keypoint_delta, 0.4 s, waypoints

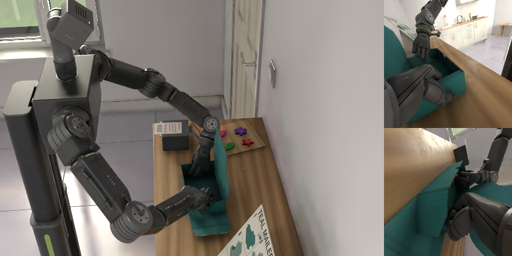R 37 1368 1327, 49 87 8, -10 -4 99, 0, tips 18 39 68, 14 44 106, 5 36 67, -9 33 57, -20 33 52. L -33 1374 1524, -46 88 -10, -6 8 99, 3, tips 14 -28 105, 17 -44 104, 3 -44 103, -11 -42 102, -23 -43 91. Base. Camera 1397, -1 60 80, 100 2 0

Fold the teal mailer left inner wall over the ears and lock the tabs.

R489460507496503500498502500t499499499i501496499m500500495r500500498l501500499 L505518501482488495482489504t505461477i500518490m501505497r501505498l500500500 B500500500
